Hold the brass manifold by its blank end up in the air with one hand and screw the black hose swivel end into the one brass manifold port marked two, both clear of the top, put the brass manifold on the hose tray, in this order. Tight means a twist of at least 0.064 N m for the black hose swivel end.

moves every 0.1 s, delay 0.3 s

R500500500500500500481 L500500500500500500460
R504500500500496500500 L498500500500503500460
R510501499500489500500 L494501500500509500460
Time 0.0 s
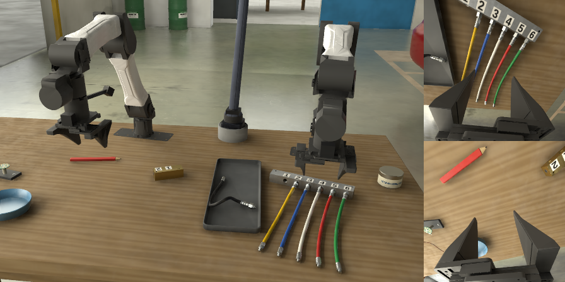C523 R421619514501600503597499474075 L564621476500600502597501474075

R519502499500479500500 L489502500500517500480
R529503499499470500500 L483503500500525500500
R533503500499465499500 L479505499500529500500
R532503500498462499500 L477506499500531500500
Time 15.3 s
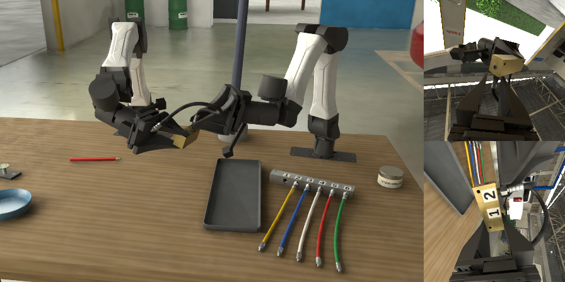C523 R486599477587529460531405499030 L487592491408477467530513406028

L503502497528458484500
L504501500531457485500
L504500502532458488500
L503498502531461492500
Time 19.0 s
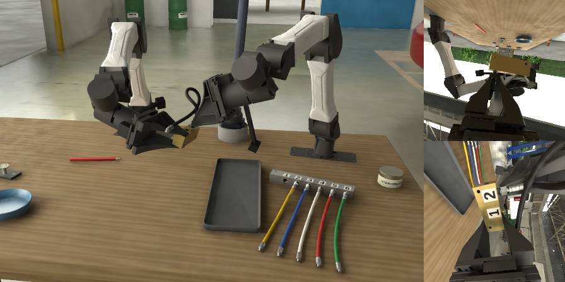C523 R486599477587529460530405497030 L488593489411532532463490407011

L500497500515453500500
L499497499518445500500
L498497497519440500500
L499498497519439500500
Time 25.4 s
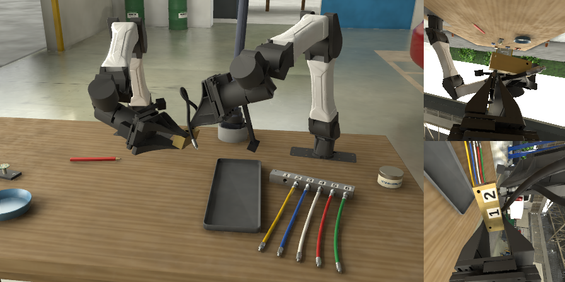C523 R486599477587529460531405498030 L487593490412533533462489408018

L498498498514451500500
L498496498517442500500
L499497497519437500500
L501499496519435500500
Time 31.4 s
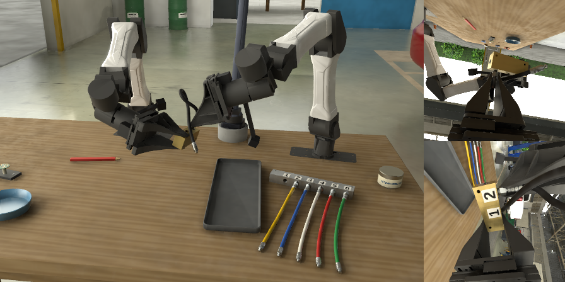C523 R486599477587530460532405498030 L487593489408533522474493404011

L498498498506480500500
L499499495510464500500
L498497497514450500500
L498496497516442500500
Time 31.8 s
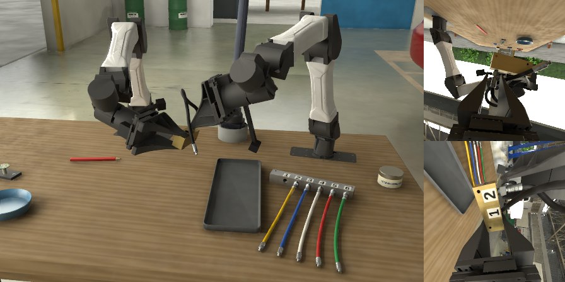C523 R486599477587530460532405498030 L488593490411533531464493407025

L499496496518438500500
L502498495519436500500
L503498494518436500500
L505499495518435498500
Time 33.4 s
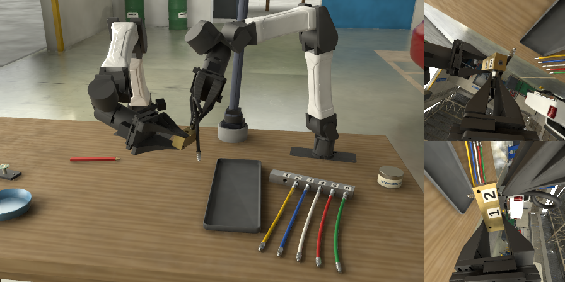C523 R486599477587530460532405499030 L489593488467553422593530481011

L498500502480561502500
L499500503480560502500
L500500503482557502500
L501500502485551502500
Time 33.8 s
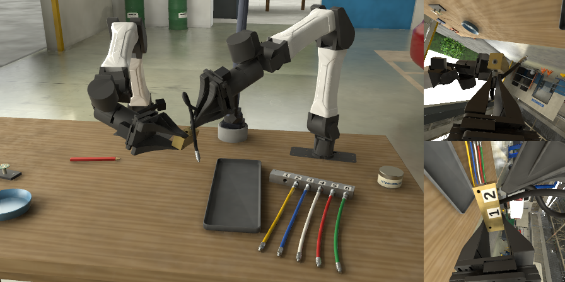C523 R486599477586530459532405498030 L487593488417537459550518415011

L501500502489539501500
L501499501493527501500
L502499501497514501500
L501499500500506501500
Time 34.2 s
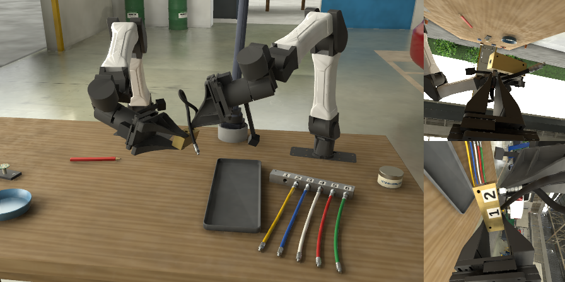C523 R486599477586530459532405498030 L487593489407532517481495402011

hold
hold
L501499499502497500514
L501500499504491500500
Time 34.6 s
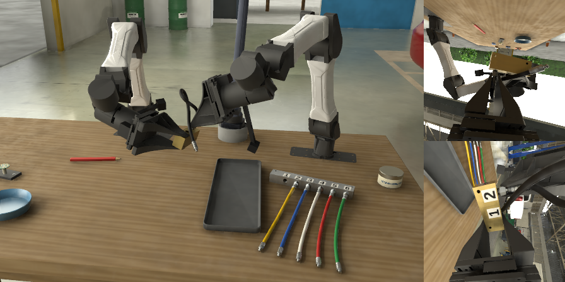C523 R486599477587530460532405498030 L487593489411533531464490407011

L501500497507478500500
L500499496510464499500
L499498497514451499500
L499498498516444500500
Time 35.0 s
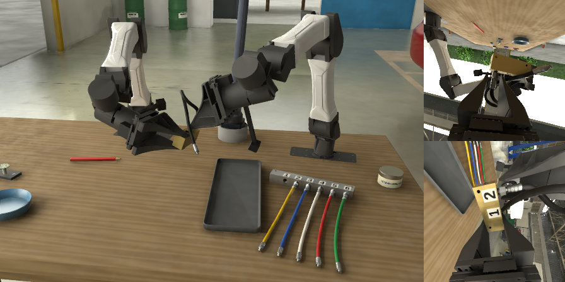C523 R486599477587530460532405498030 L487594490409532526470494405025

L501499496518440500500
L503500496519438499500
L503499495519438499500
L505499496518438498500
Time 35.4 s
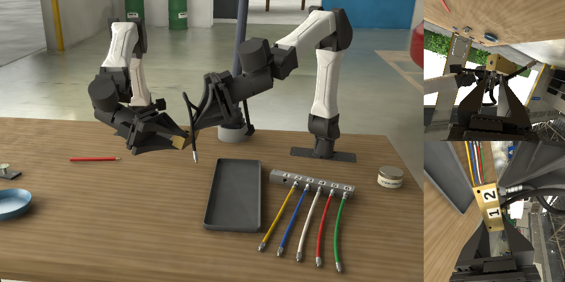C523 R486599477587530460532405498030 L487594489410535473533513406025

L504497496516442498500
L503499497514448498500
L503500498511459498500
L503500498507472498490
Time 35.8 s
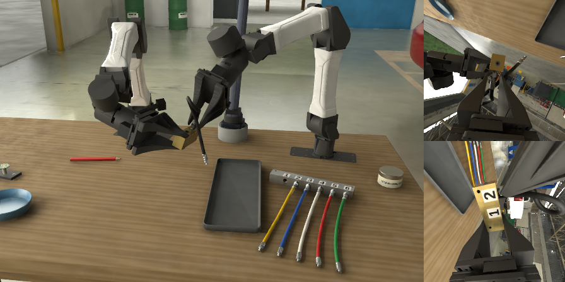C523 R486599477587530460532405498030 L488594488446548431584529454025

L503500498502488499490
L502500497498502499490
L499500497492519500493
L497500498488535501500
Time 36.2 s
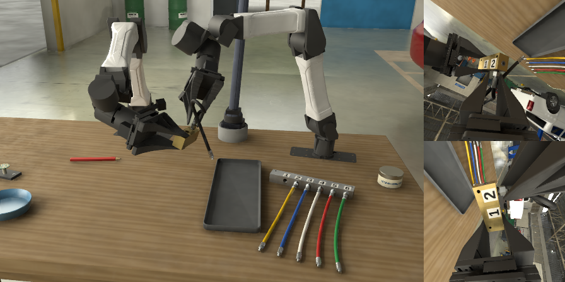C523 R486599477587530460532405498030 L488594488490562422595530511015

L496500498484550502500
L496500499482558502497
L496500500480563503504
L497500502479564503500
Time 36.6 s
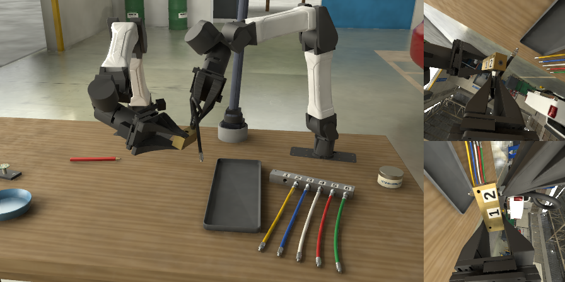C523 R486599477587530460532405499030 L489593488467554422593530480011

L498500503479564503500
L499500503480562502500
L500500503482558502500
L501500503484552501500
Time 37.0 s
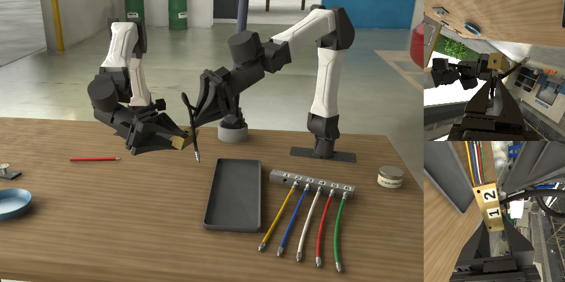C523 R486599477586530459532405498030 L487593488415536462546516413011

L502500502488540502500
L502500501493527501514
L502500500498511500500
L499499498501497500500
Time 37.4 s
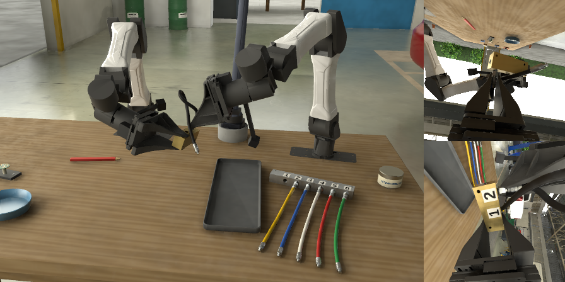C523 R486599477586530460532405498030 L487593489408533521475493403011

L498500497506480500500
L499500495510464500500
L499499497514451500500
L498498498517442500500
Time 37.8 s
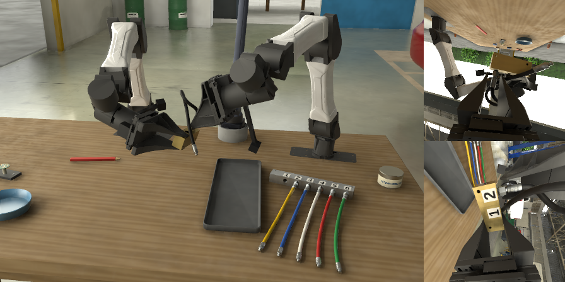C523 R486599477586530460532405498030 L488594490411533531465492407025

L500498497519438500500
L502499496519436499500
L503499495519435499500
L504500495519435498500
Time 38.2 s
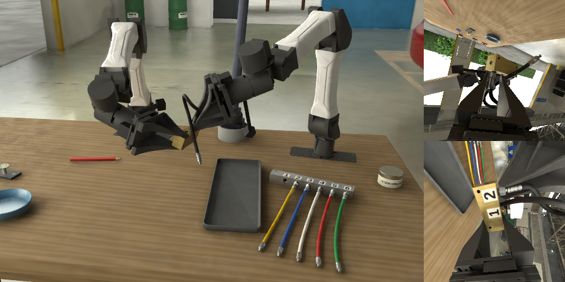C523 R486599477586530460532405498030 L487594489409534478528512405025

L505498496517441498500
L504498498515447498500
L504499499511459498500
L504500499507471498484
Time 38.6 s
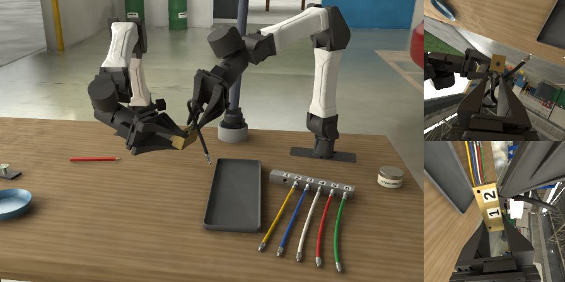C523 R486599477586530460532405499030 L487594488452550428588530462025

L504501499502487498500
L501500497498501500496
L500500496493519500500
L498500498489534501497
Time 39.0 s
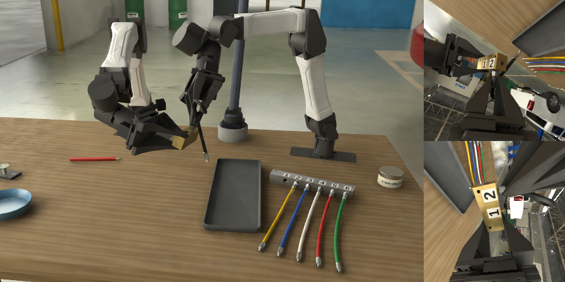C523 R486599477587530460532405499030 L488594489490562422595530511012

L497500499485547502497
L497500499482556502497
L497500500480561502497
L498500501479562502497
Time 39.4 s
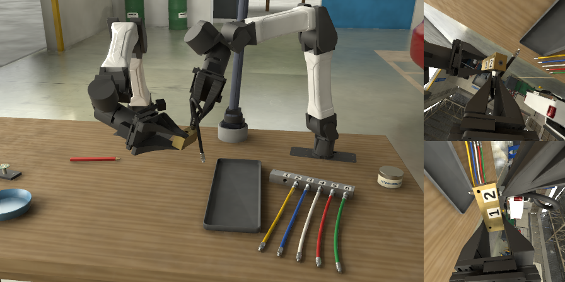C523 R486599477587530460532405499030 L488594488467554422594530482011

L499500502480561502497
L500500502481560502497
L501500503482557502497
L501500502484551502504
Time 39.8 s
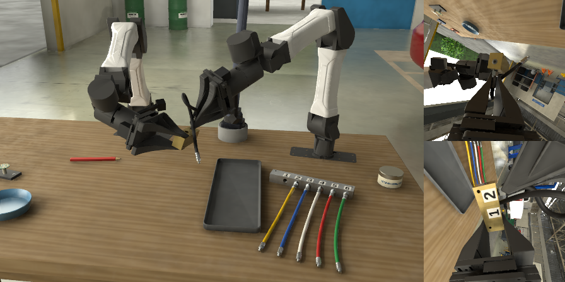C523 R486600477586530460532405499030 L487593488416537459549517415011

L502499502489539501500
L502499501493527501500
L502499501497514501500
hold
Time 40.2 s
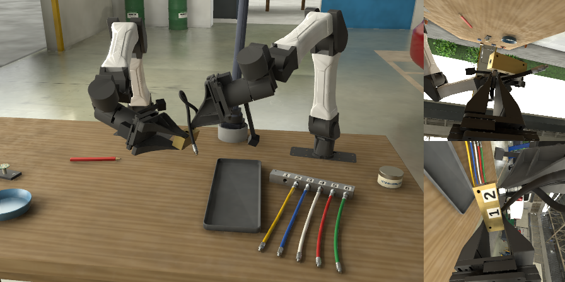C523 R486600477587530460532405499030 L487594489407532517481495402011

L502499500
hold
hold
hold
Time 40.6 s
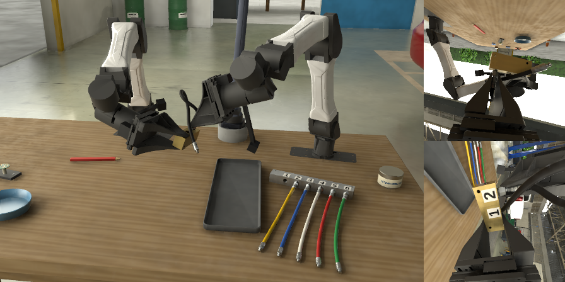C523 R486599477587530460532405498030 L487594489411533531464489407011

hold
hold
hold
L501499499503497500514
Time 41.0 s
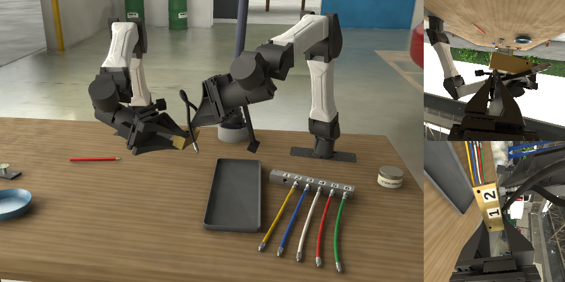C523 R486599477587530460532405498030 L487593490411533531464489407011

L501499499504491500500
L501499497507478500500
L500499495510465499500
L499499496514452499500
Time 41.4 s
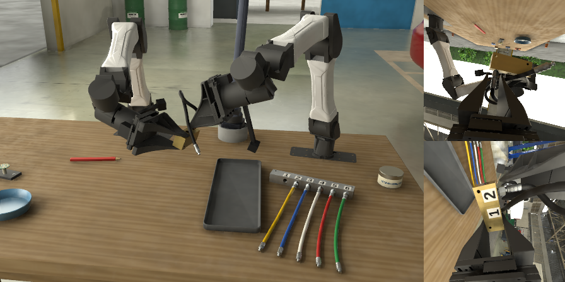C523 R486599477587530460532405498030 L487594490410533530466492406025

L498498497516444500500
L500498496518439500500
L502499495518439500500
L503499494518438499500
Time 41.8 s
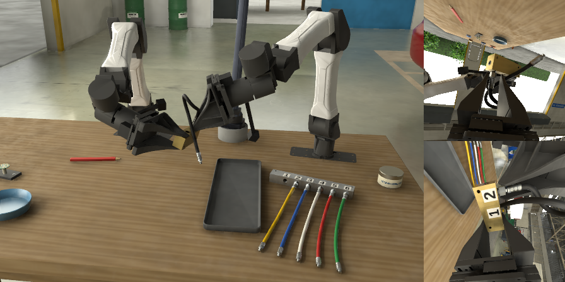C523 R486599477587530460532405498030 L487594489406534490514507401025

L505499496518438498500
L505498497516442498500
L504498498514448498500
L503499498510461498500
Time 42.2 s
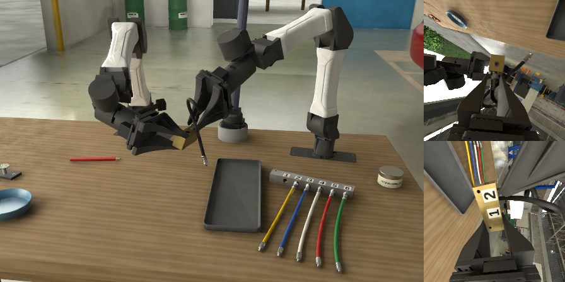C523 R486599477587530460532405499030 L487594488439545435579527445025

L503500498507472498484
L504502498502488498500
L502501497498502499500
L498500497493520501496
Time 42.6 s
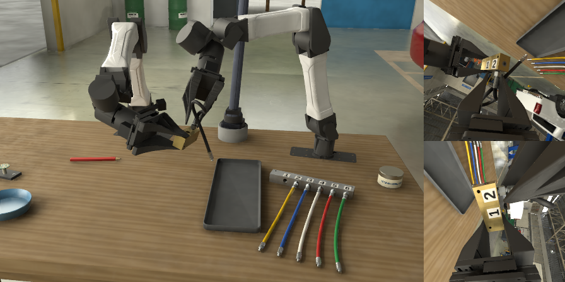C523 R486599477587530460532405499030 L488593488485560421595531506025

L496501498488536502500
L496501499484550502500
L496501500482558502500
L497501501480562502500
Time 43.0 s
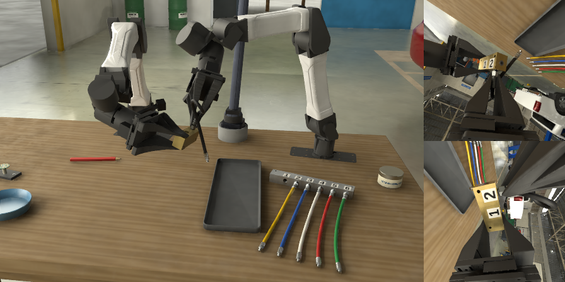C523 R486600477587530460532405499030 L489594488478557421595530496011

L497501503480563502500
L498501504480563502500
L500501504480562502500
L501502504482559501500
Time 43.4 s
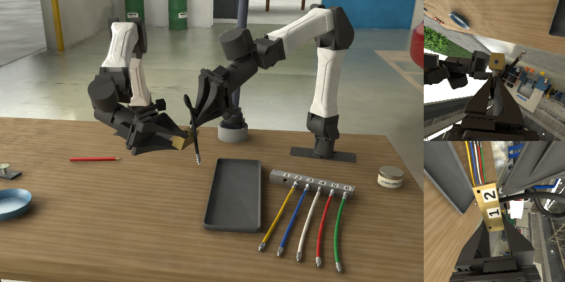C523 R486600477586530459532405499030 L487593488425539447563522426011

L501501503485552501500
L502501501489540501500
L503500501493527501514
L502500500498511500500
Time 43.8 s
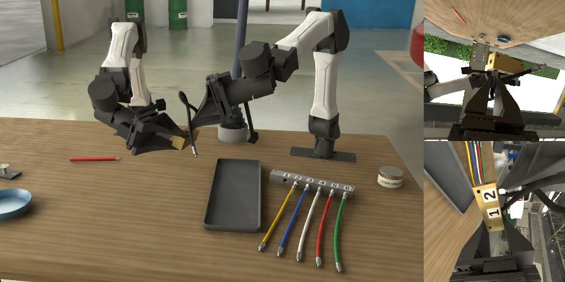C523 R486600477586530459532405499030 L487594489406532509489497401011

L502501499503497500500
L499500496506479500500
L500500495510463499500
L500498496514449499500
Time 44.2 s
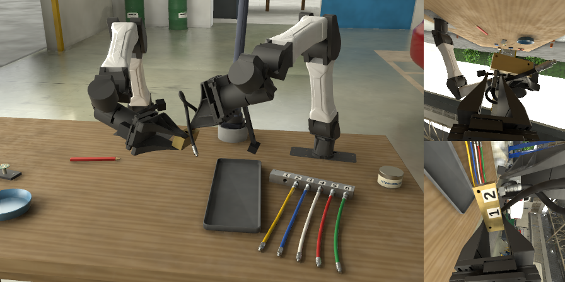C523 R486600477586530459532405499030 L487594490412533535460490409025

L499496497517442500500
L500496496518438500500
L502497494518436500500
L504498493518436499500
